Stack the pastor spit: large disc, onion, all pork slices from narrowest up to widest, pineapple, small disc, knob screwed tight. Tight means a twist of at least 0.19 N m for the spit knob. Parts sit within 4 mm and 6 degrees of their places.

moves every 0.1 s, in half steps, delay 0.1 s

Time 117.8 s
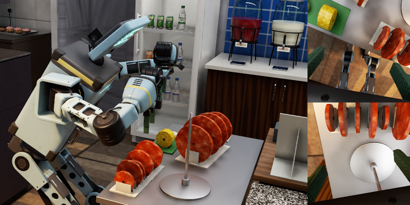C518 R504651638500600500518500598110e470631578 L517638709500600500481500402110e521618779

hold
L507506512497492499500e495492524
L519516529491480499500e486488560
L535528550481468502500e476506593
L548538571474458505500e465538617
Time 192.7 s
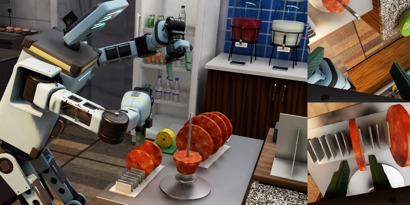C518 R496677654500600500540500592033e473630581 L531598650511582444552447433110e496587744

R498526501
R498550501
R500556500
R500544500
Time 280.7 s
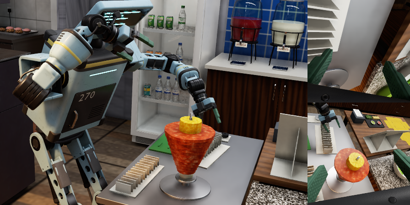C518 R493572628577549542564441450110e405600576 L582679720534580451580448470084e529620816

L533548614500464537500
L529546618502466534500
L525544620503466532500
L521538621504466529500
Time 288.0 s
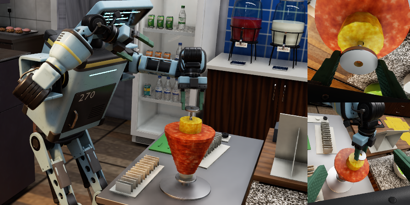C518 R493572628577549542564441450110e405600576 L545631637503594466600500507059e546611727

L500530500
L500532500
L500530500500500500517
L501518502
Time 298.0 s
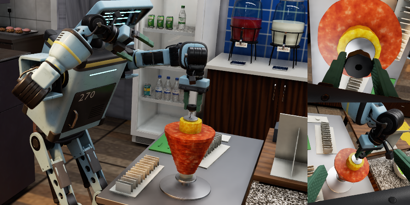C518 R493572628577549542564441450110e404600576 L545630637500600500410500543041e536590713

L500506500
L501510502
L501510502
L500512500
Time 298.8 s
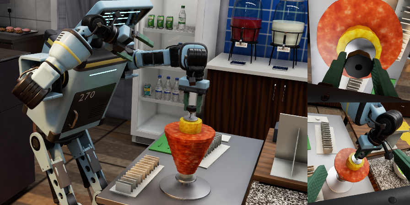C518 R493572628577549542564441450110e404600576 L545632638500600500410500543041e536591714

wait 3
L500504500
hold
L500506500
hold
hold
L499506498
hold
L498506501
L501506502
hold
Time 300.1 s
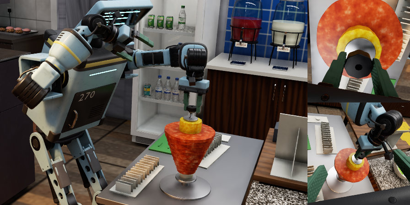C518 R493572628577549542564441450110e404600576 L545632638500600500410500543041e536591714

L499500498
L499502498
L499504498
L499506498
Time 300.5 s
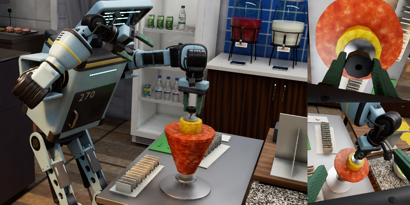C518 R493572628577549542564441450110e404600576 L545633638500600500410500543041e536592714

L500506500
L500506500
L500506500
L500506500
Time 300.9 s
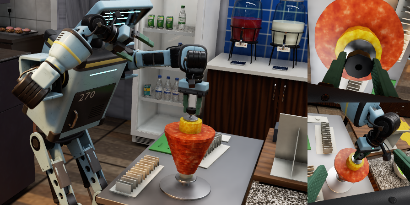C518 R493572628577549542564441450110e404600576 L545634638500600500410500543041e537592714

L500506500
L500506500
L500506500
L500506500
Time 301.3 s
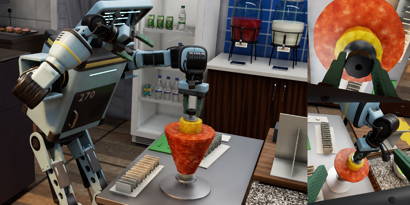C518 R493572628577549542564441450110e404600576 L544635638500600500410500543041e537593714

L500504500
L500506500500500500500
hold
L500508500503500501500
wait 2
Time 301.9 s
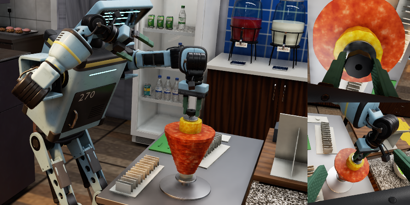C518 R493572628577549542564441450110e404600576 L544636638500600501410500543041e537593714

L500506500
L500506500500502500500
hold
L502500499500500500500
L502500499500498500500
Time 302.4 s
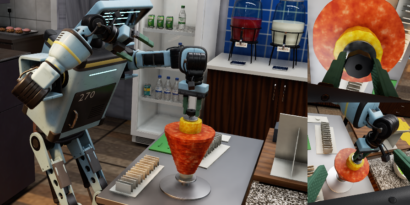C518 R493572628577549542564441450110e404600576 L544636638500600500410500544041e537593714

hold
hold
hold
L500500500500546500500
L500500500500594500500
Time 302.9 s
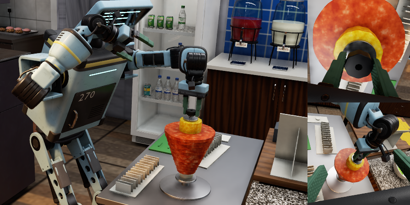C518 R493572628577549542564441450110e404600576 L544636638500600500412500547041e537593714

L502500499500610500500
L502500499500612500500
L502500499500612500500
L502500499501612502500
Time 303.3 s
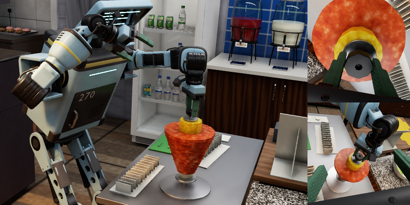C518 R493572628577549542564441450110e404600576 L544636638500600500475500597041e537594714

L502500499501612502500
L502500499500610500500
L501500497500610500500
L501500497501612502500
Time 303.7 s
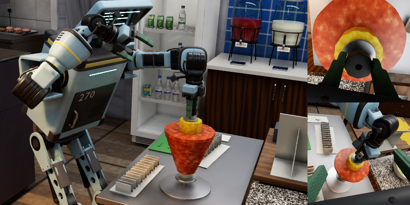C518 R493572628577549542564441450110e404600576 L544636638500600500556500583041e537595714

L501500497501612502500
L501500497500612500500
L501500497500614500500
L501500497501612502500
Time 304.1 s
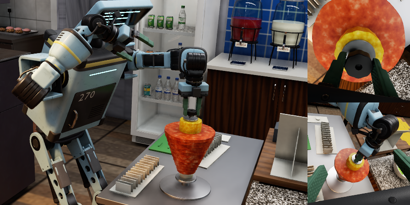C518 R493572628577549542564441450110e404600576 L544636638500600501599500513041e537596714

L501500497501612502500
L501500497499612503500
L499500498501610502500
L499500498501610502500
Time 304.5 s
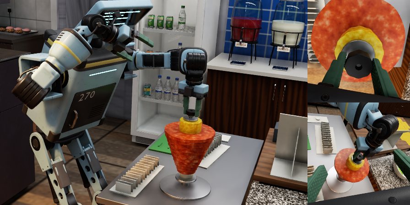C518 R493572628577549542564441450110e404600576 L545636638500600500575500434041e537596714

L499500498501612502500
L499500498501612502500
L499500498501612502500
L499500498501614502500
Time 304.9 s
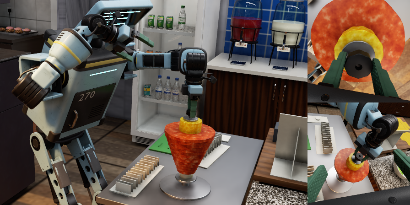C518 R493572628577549542564441450110e404600576 L545636638500600500501500400041e537597714

L499500498501612502500
L499500498503612501500
L499500498503612501500
L500500500501604502500
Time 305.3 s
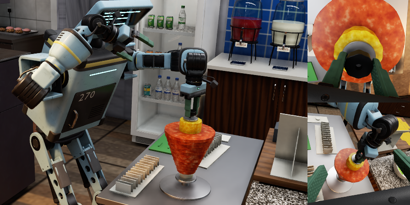C518 R493572628577549542564441450110e404600576 L545636638500600500426500433041e537597714

L500500500500566500500
hold
hold
hold
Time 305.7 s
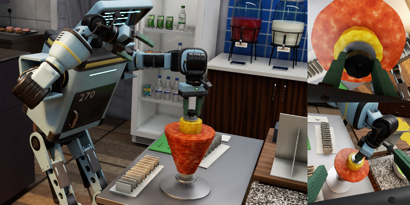C518 R493572628577549542564441450110e404600576 L544636638500600500406500467041e537597714

L500500500502500499514
L500500500502490499513
L500500500500452500500
L500500500500412500500
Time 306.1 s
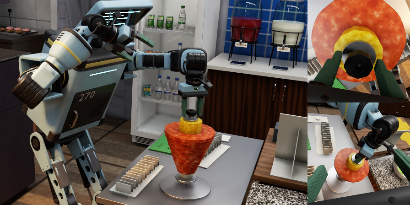C518 R493572628577549542564441450110e404600576 L544636638500600501409500460054e537597713

L500500500500394500500
L500500500500390500500
L500500500500388500500
L500500500500388500500
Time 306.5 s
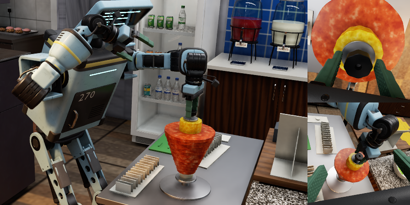C518 R493572628577549542564441450110e404600576 L545636638500600501465501406054e537597713

L500500500500390500500
L500500500499388498500
L500500500499388498500
L500500500500390500500e499492498
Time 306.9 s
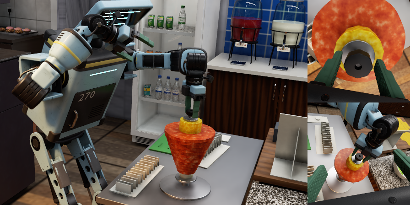C518 R493572628577549542564441450110e404600576 L545636638500600500547500412054e537597713

L500500500500388500500
L500500500500388500500
L500502500500388500500
L500500500500388500500
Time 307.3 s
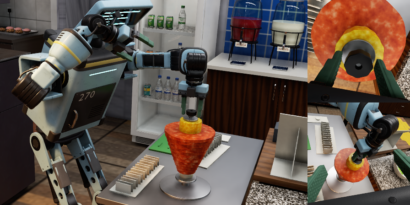C518 R493572628577549542564441450110e404600576 L545636638500600500597501476054e537596714

L500500500500388500500
R500500500 L500500500502388499500
L500500500502388499500
L500500500499390498500
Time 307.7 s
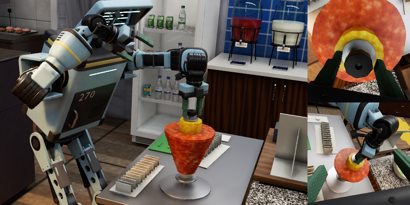C518 R493572628577549542564441450110e404600576 L544636638499600501582500557054e537596713

L500500500499388498500
L500500500500388500500
L500500500500390500500
L500500500502388499500
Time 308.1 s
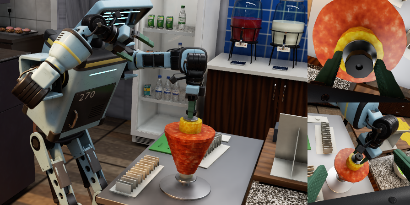C518 R493572628577549542564441450110e404600576 L545636638500600500502500600054e537595714

L500500500502388499500
L500500500500390500500
L500500500500390500500
L500500500500396500476
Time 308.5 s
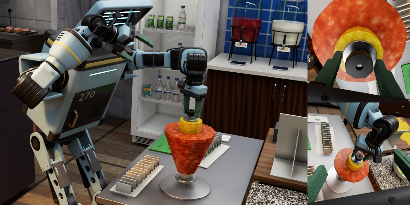C518 R493572628577549542564441450110e404600576 L545636638500600501434499575054e537595714

L499500498500434500500
L500500500
L502500499500500500500
L500500500500512500500
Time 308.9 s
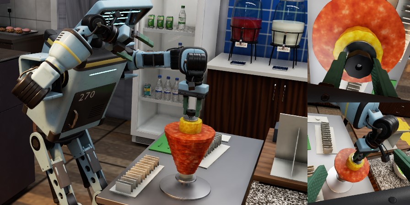C518 R493572628577549542564441450110e404600576 L544636638499600501410499544040e537595714

L500500500500548500500
L502500499500586500500
L502500499500606500500
L502500499500610500500
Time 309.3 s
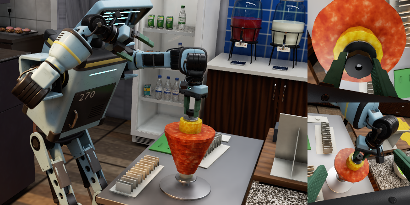C518 R493572628577549542564441450110e404600576 L544636638500600501438499578040e537595714

L502500499498610501500
L502500499498612501500
L502500499500612500500
L501500497501606502500
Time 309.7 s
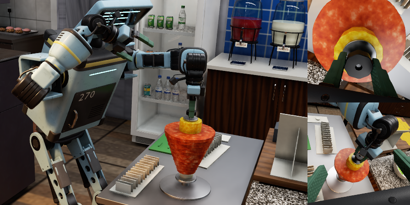C518 R493572628577549542564441450110e404600576 L544636638500600501517499598040e537595714

L501500497501580502500
L501500497501554502500
L501500497501540502500
L501500497501536502500
